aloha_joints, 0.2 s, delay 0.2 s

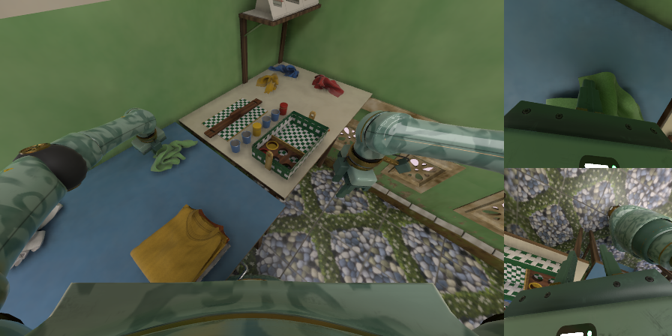R joints 86 61 -94 124 109 -99 8, 383 -257 933, -2 0 -100, -100 7 2, 43. L joints 72 31 -84 38 86 -75 -88, 624 424 806, 15 25 -96, 84 -54 0, 0. Torso joints 343. Base. Head 0 54. Camera 137 0 1369, 58 0 -81, 0 -100 0
[1.264, 0.537, -1.467, 0.656, 1.499, -1.302, -1.534, 0.00, 1.501, 1.062, -1.640, 2.161, 1.910, -1.725, 0.142, 0.39, 0.343, 0.000, 0.000, 0.000, 0.001, 0.949]

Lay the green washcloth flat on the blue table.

[1.275, 0.533, -1.445, 0.644, 1.509, -1.291, -1.556, 0.43, 1.501, 1.062, -1.640, 2.161, 1.910, -1.726, 0.143, 0.39, 0.343, 0.000, 0.000, 0.000, 0.000, 0.949]
